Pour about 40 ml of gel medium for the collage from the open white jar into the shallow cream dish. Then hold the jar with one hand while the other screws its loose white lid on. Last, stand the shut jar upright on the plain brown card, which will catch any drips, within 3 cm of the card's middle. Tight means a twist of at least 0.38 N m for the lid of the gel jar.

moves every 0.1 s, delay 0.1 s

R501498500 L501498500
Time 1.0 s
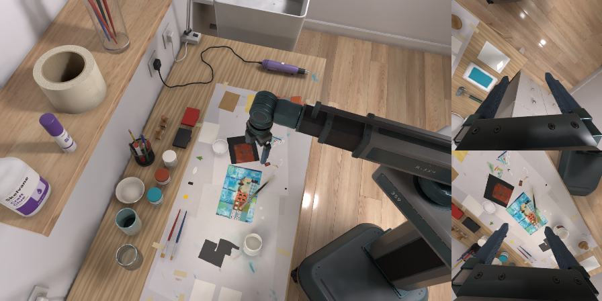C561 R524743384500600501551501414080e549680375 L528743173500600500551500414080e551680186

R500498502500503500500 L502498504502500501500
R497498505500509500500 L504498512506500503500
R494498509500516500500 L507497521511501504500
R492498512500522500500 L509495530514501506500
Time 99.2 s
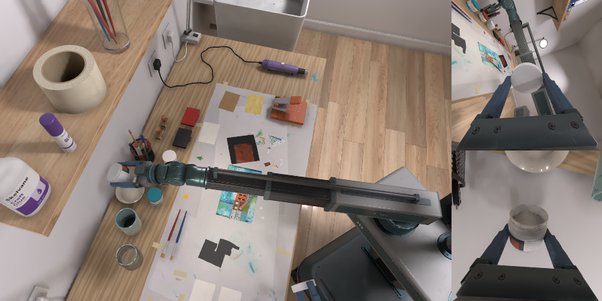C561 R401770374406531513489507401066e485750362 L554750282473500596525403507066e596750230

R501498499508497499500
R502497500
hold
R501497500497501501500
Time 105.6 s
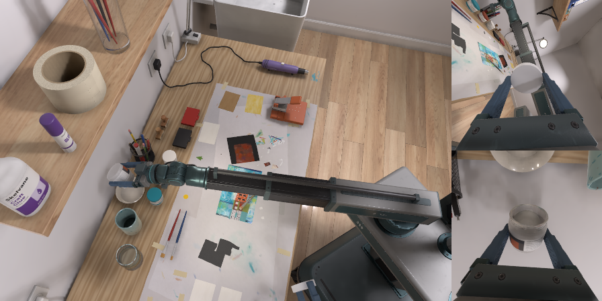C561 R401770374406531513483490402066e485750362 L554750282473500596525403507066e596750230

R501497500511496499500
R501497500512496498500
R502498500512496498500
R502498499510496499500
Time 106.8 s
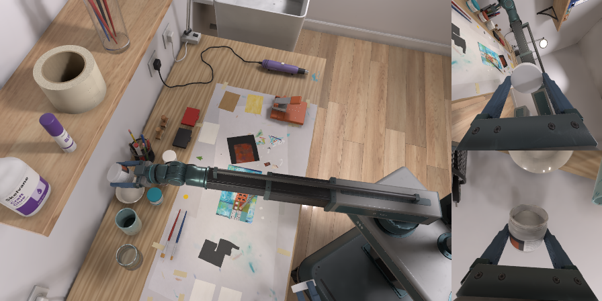C561 R401770374406531513487502401066e485750362 L554750282473500596525403507066e596750230

R501497499489504502500
R501498500490503501500
R501498499492503501500
hold
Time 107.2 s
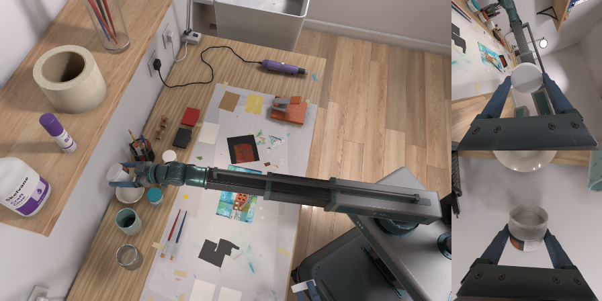C561 R401770374406532513483487402066e485750362 L554750282473500596525403507066e596750230

hold
R502497500502499500500
R501497500506498500500
R501497500509497499500
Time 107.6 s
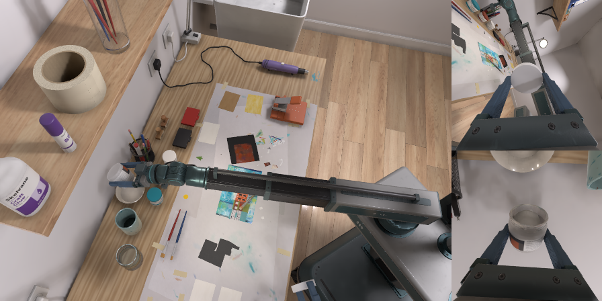C561 R401770374406531513483490402066e485750362 L554750282473500596525403507066e596750230

R501497499511496499500
R502498500512496498500
R502498500512496498500
R501497500510496499500
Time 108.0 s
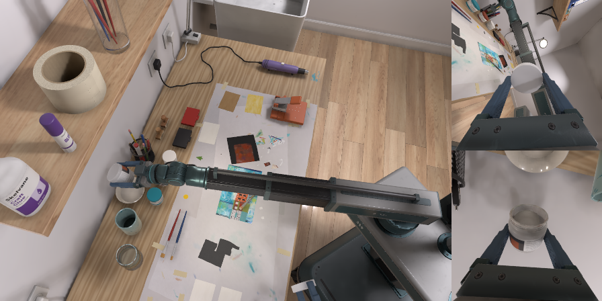C561 R401770374406532513489507401066e485750362 L554750282473500596525403507066e596750230

R501497500508497499500
hold
hold
R501497499497501501500
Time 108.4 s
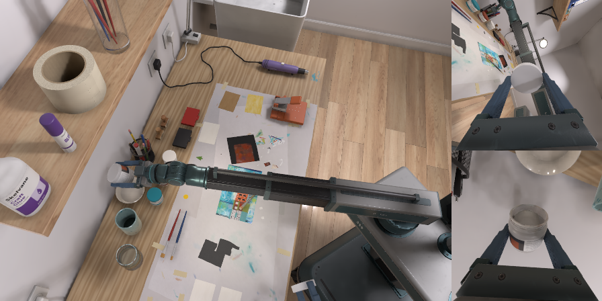C561 R401770374406532513492514401066e485750362 L554750282473500596525403507066e596750230

R501497499494502501500
R501497499491503501500
R502497500490503501500
R502497500493502501500
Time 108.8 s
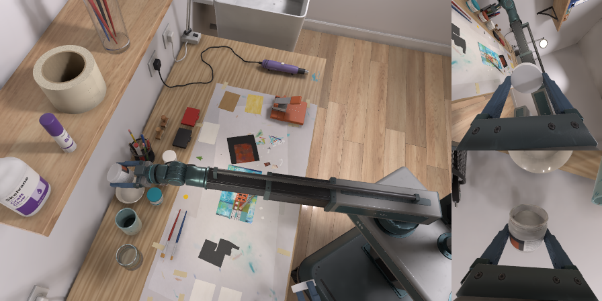C561 R401770374406531512488502401066e485750362 L554750282473500596525403507066e596750230

hold
hold
hold
hold
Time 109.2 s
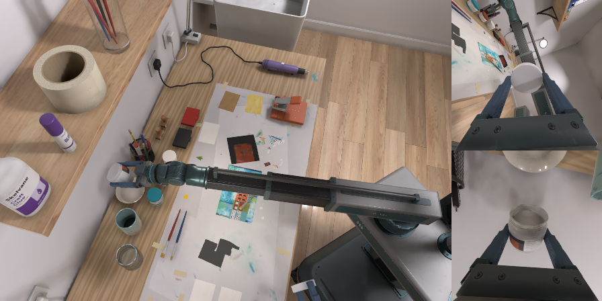C561 R401770374406531512487500401066e485750362 L554750282473500596525403507066e596750230

hold
hold
R501497500495502501500
R501497500491504501500
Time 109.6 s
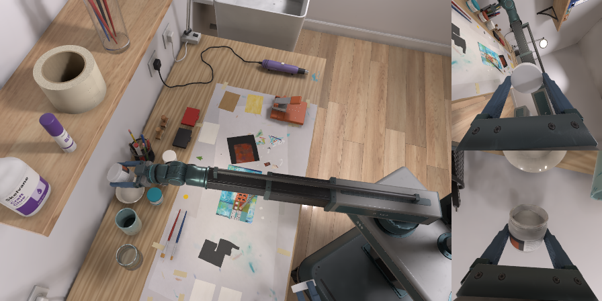C561 R401770374406531512486498401066e485750362 L554750282473500596525403507066e596750230

R501497499490504501500
R501497499492502501500
R501497500495501501500
R502497500499500500500
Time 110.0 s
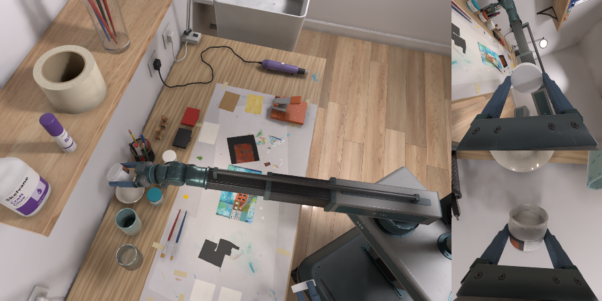C561 R401770374406531512483486403066e485750362 L554750282473500596525403507066e596750230

R502497500503499500500
R501497500506498499500
R501498500509497499500
R501498499511497498500
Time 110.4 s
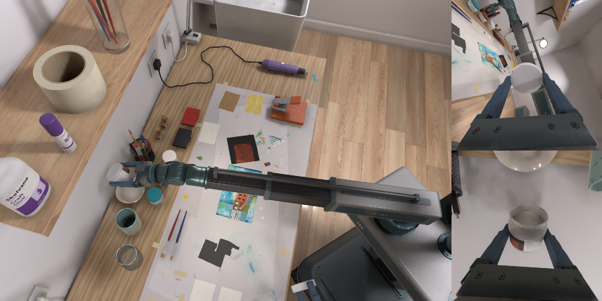C561 R401770374406531512485494401066e485750362 L554750282473500596525403507066e596750230

R502497499512496499500
R501497499512496499500
R501497500510497499500
R501498500508497499500
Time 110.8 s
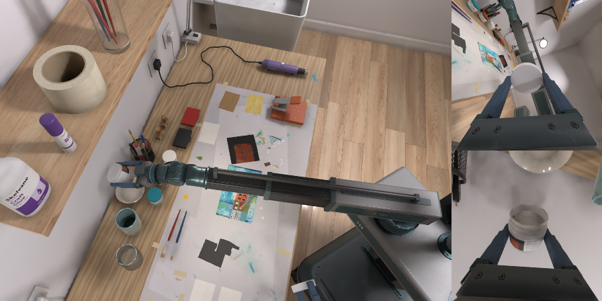C561 R401770374406531513490510401066e485750362 L554750282473500596525403507066e596750230

hold
hold
R501497500497501501500
R501497500494502501500
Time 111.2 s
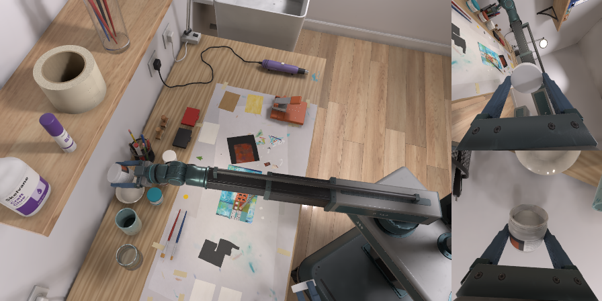C561 R401770374406531512491512401066e485750362 L554750282473500596525403507066e596750230

R502497500491503501500
R502497499489504501500
R501497499488504502500
R501497499489504502500
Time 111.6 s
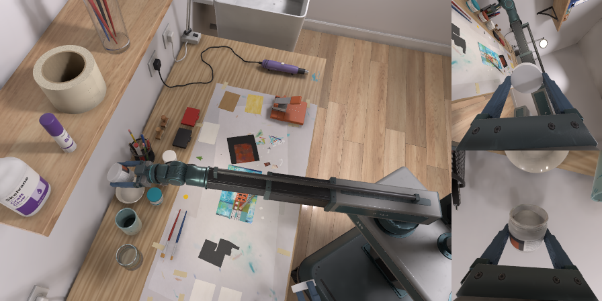C561 R401770374406531512486498401066e485750362 L554750282473500596525403507066e596750230

R501497500490504501500
R502497500492503501500
hold
hold
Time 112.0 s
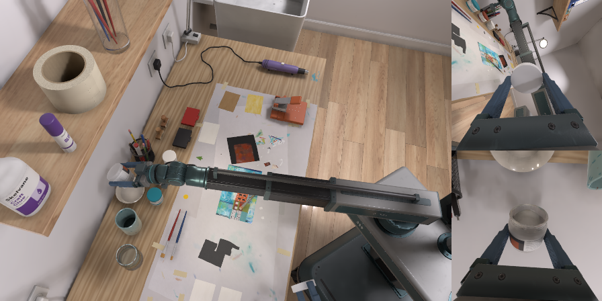C561 R401770374406531513482486403066e485750362 L554750282473500596525403507066e596750230

R501498500503499500500
R501498500506498499500
R501497499509497499500
R501497499511496499500
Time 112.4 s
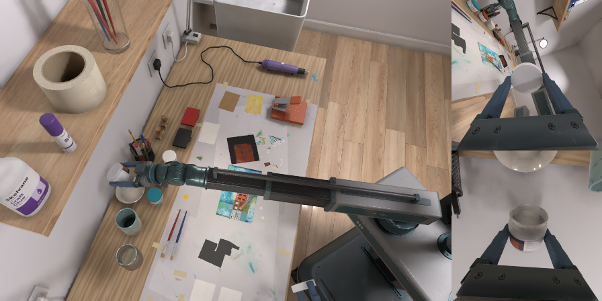C561 R401770374406531513485494401066e485750362 L554750282473500596525403507066e596750230

R501497499512496499500
R501498500512496498500
R501498500510497499500
R502497500508497499500
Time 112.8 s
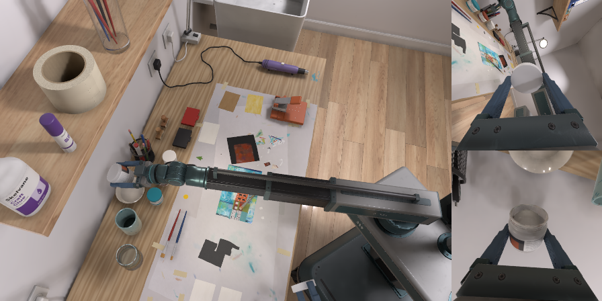C561 R401770374406532513490510401066e485750362 L554750282473500596525403507066e596750230

hold
hold
R501497500497501500500
R501497500494502501500
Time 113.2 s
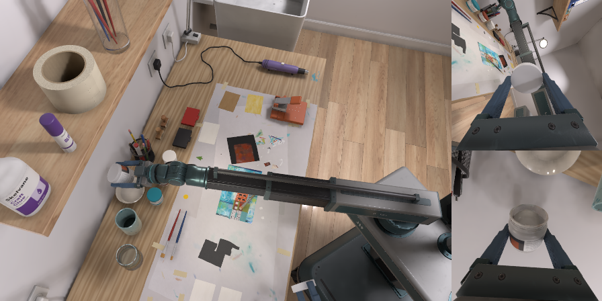C561 R401770374406531512491513401066e485750362 L554750282473500596525403507066e596750230

R501497500491503501500
R501497499489504502500
R501497499488504502500
R501497499488504502500
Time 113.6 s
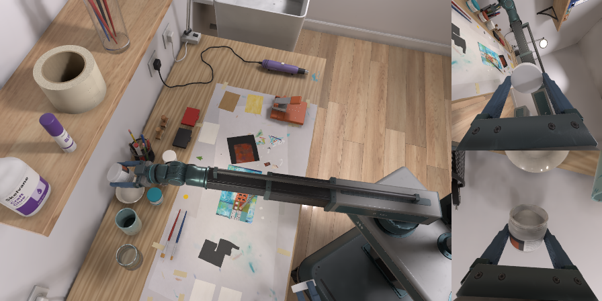C561 R401770374406531512486498401066e485750362 L554750282473500596525403507066e596750230

R502498500490504501500
R502498500492503501500
hold
R501497500
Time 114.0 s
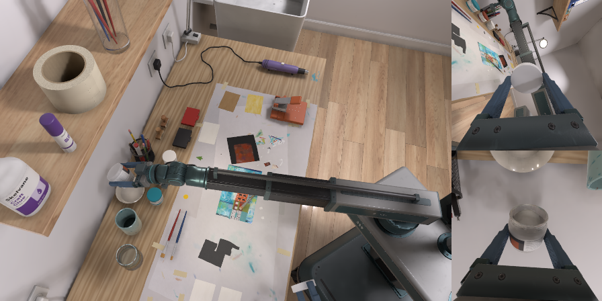C561 R401770374406531513482486403066e485750362 L554750282473500596525403507066e596750230

R501497500503499500500
R501497500506498499500
R501497500509497499500
R501497500511496499500
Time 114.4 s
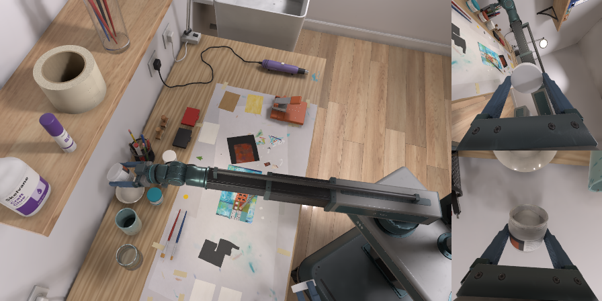C561 R401770374406531513485494401066e485750362 L554750282473500596525403507066e596750230

R501497500512496498500
R502498499512496498500
R502498499510497499500
R501497499508497499500
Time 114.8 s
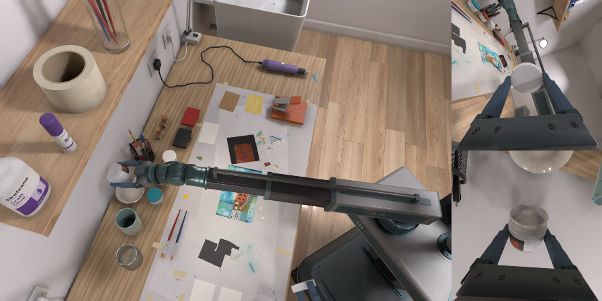C561 R401770374406532513490510401066e485750362 L554750282473500596525403507066e596750230

R501497500
hold
R502497500497501501500
R501497499494502501500
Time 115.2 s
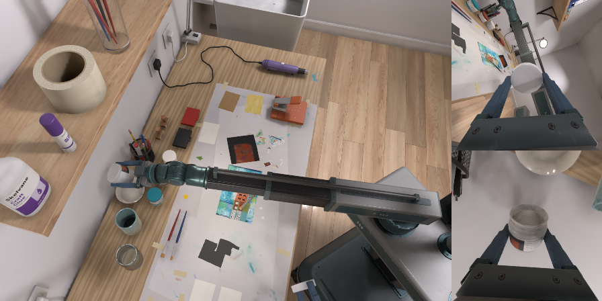C561 R401770374406531512491512401066e485750362 L554750282473500596525403507066e596750230

R501497499491503501500
R501498500490504501500
R502497500493503501500
hold
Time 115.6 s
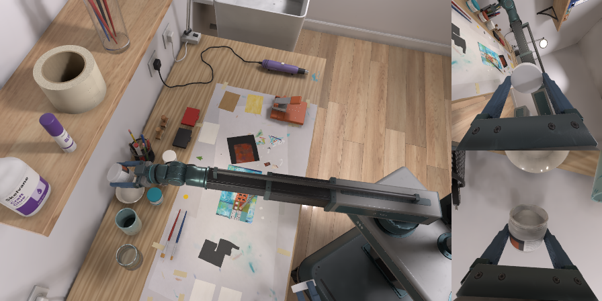C561 R401770374406532513487500401066e485750362 L554750282473500596525403507066e596750230

hold
hold
hold
hold
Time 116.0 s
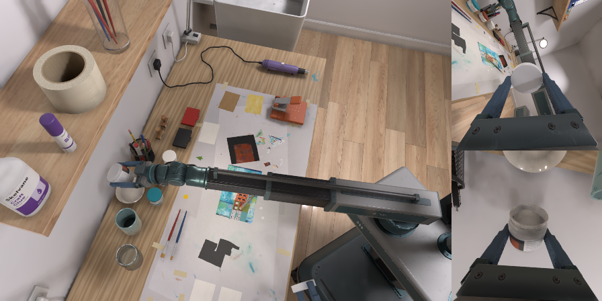C561 R401770374406531513487500401066e485750362 L554750282473500596525403507066e596750230

hold
hold
R502491500500500503500
R502484499501500506500
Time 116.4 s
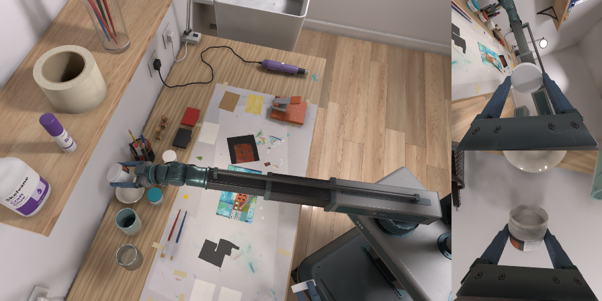C561 R401769374405530513487500401066e486750362 L554750282473500596525403507066e596750230

R504475499502500510500
R505469499502500514500
R506465499502500515500
R505465499502500515500
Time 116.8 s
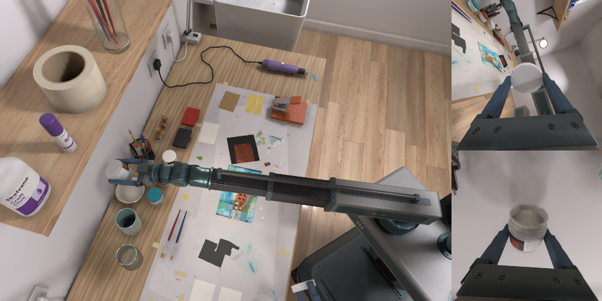C561 R402759374402513513487500401066e489750362 L554750282473500596525403507066e596750230

R505468500502500514500
R505472499501500512500
R505473498501500511500
R505470498502500513500
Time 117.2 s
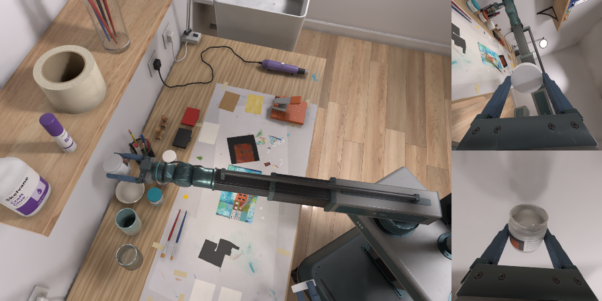C561 R404748373401496513487500401066e491750361 L554750282473500596525403507066e596750230

R506467499502500514500
R506469499502500513500
R505473499502500512500
R504479499501500509500
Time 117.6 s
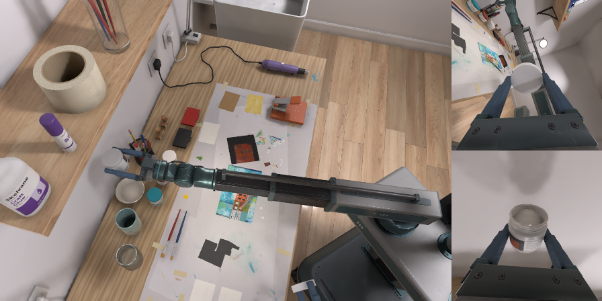C561 R406737373403478513487500401066e492750361 L554750282473500596525403507066e596750230

R503486499501500505500
hold
R502496500500500501500
hold
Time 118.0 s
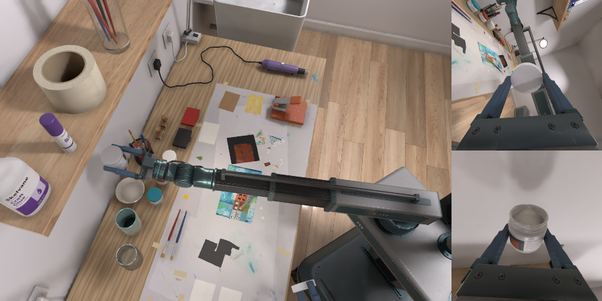C561 R406734373405473513487500401066e491750361 L554750282473500596525403507066e596750230

hold
hold
R501500499 L502501500
R501507499e500509500 L502507500e500509500
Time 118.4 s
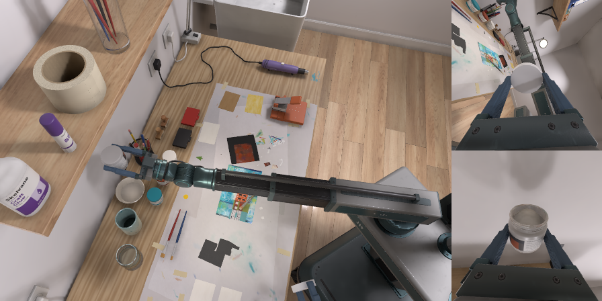C561 R406734373405473513487500401066e491750361 L554751282473500596525403507066e596750230

R501515499e500517500 L501516499e499517500
R501522500e501522501 L501523499e499522499
R501527500e501524501 L501528500e499524500
R502528500e502523501 L502528500e500523500
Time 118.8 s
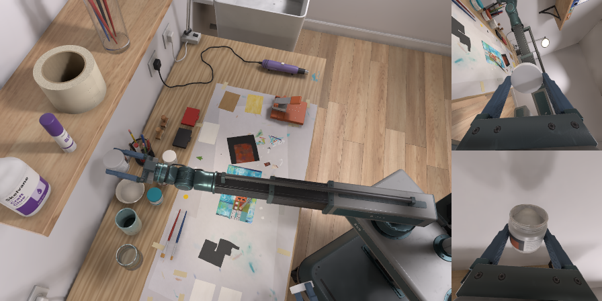C561 R406743373404474513487500401066e491759361 L554760282473501596524403508066e596759230

R502525500e501523500 L501526500e500523500
R502523500e500523500 L501525499e499523500
R501522500e500523501 L501523500e499523500
R501521499e500523500 L502522500e500523500
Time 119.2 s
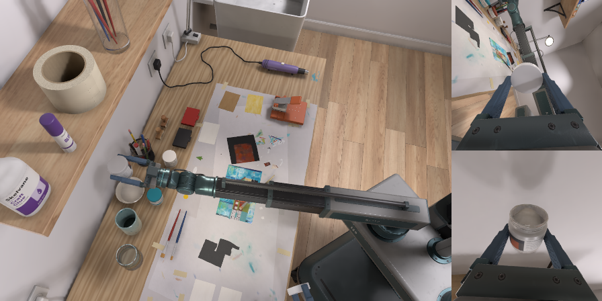C561 R406753373404475513487500401066e492769361 L554770282473501596524403508066e596769230

R501517499e499523500 L501518500e500523500
R501510499e499515500 L501511500e499515500
R501502500
hold
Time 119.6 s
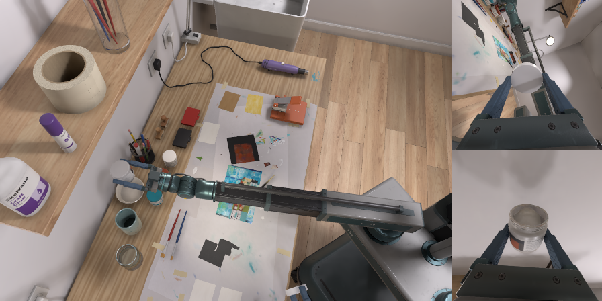C561 R406759372405473513487500401066e491775361 L554776282473500596525403507066e596775230

hold
L501498499
hold
R502497500498499500500
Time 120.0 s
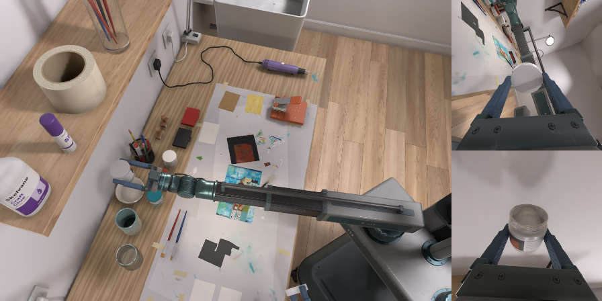C561 R406759373405473513487500401066e491775361 L554775282473500596525403507066e596775230

R501497501495498501500
R501497501493498501500
R501497500493498501500
R502497500495499501500
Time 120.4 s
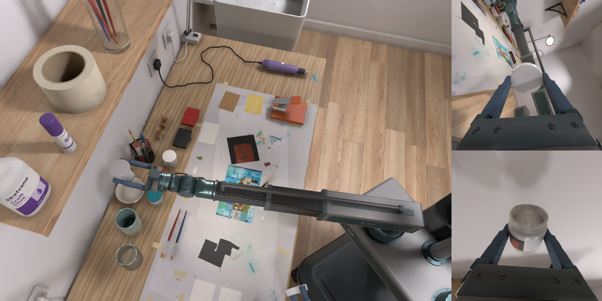C561 R406759373405473513489491401066e491775361 L554775282473500596525403507066e596775230

hold
hold
R502497499503501500500
R502497499506502499500
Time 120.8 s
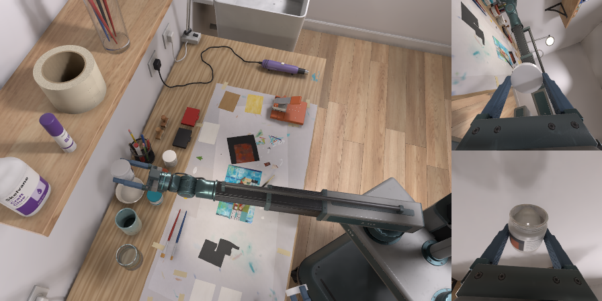C561 R406759373405473513489491401066e491775361 L554775282473500596525403507066e596775230

R501497500508502499500
R501497500509502499500
R501497500510503499500
R501498500509503499500
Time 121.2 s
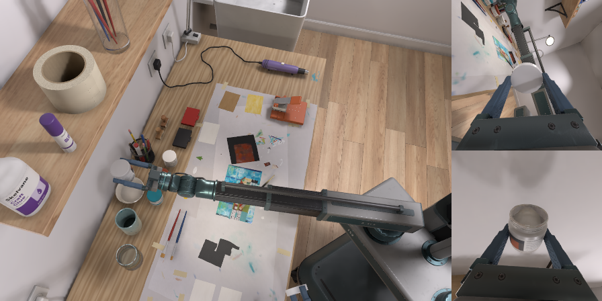C561 R406758373405472513486504401066e491775361 L554775282473500596525403507066e596775230

R501498500507502499500
R502497500505501499500
hold
R501497499499500500500
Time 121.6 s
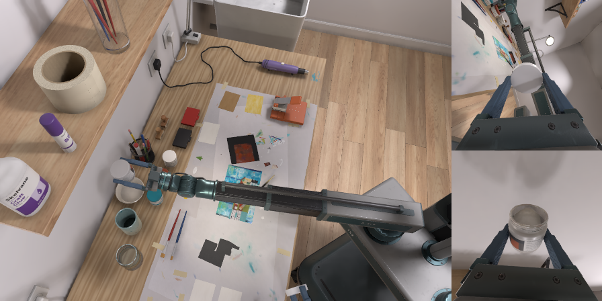C561 R406759373405473513484511402066e492775361 L554775282473500596525403507066e596775230

R501497499496499501500
R501497500494498501500
R501497500492498501500
R501498500491497501500
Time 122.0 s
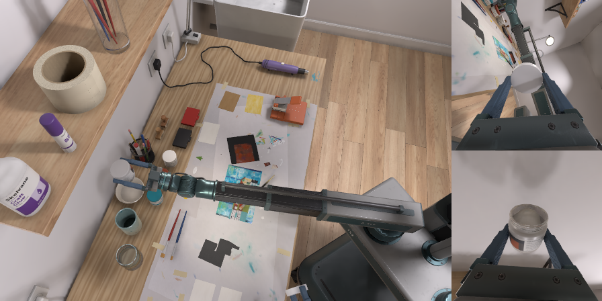C561 R406758373405473513486503401066e491775361 L554775282473500596525403507066e596775230

R501498499491497501500
R502497500492498501500
R502497500493498501500
R501497500495498501500
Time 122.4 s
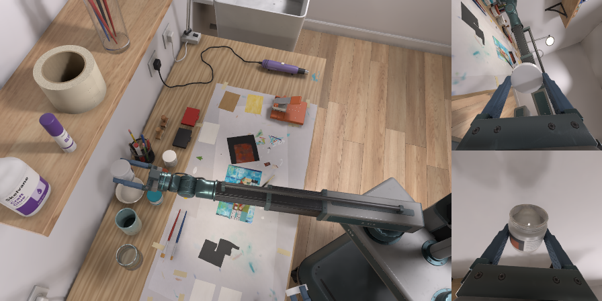C561 R406759373405473513489491401066e492775361 L554775282473500596525403507066e596775230

R501497500
R501497499501501500500
R502497500503501500500
R501498500506502499500
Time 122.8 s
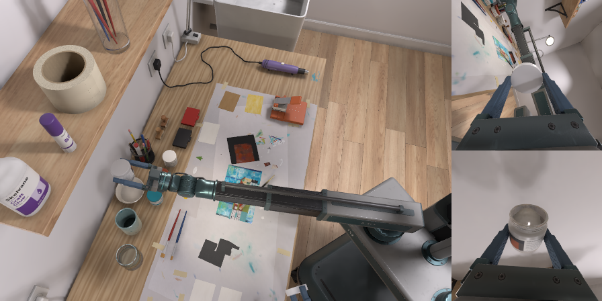C561 R406758373405472513489491401066e491775361 L554775282473500596525403507066e596775230

R501498500508502499500
R501497499509503499500
R502497500509503499500
R502497499509502499500
